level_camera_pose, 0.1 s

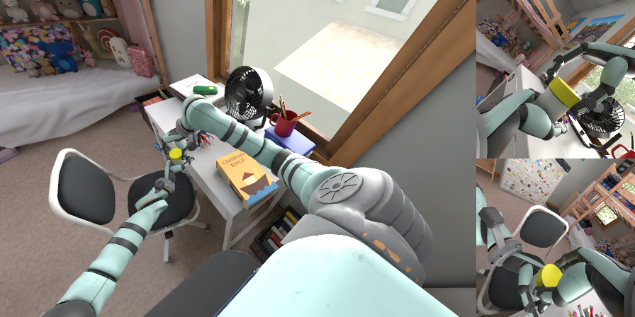R -163 467 367, 4 100 -3, -98 5 19, 36, tips 24 14 104, 18 64 105, 2 60 104. L -127 508 385, 82 -9 57, 57 -5 -82, 0, tips 12 -30 105, 18 -40 95, 5 -31 87. Camera 1337, 8 79 61, 100 -10 0
R459617342504600497402505519036t500500500i500500500m500500500 L468627346582491557557495418000t500500500i500500500m500500500

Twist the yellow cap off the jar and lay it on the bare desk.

R460619342504600497403503476020t494532491i500480495m501492498 L468626347582494556556495417000t503478493i498507496m501508493
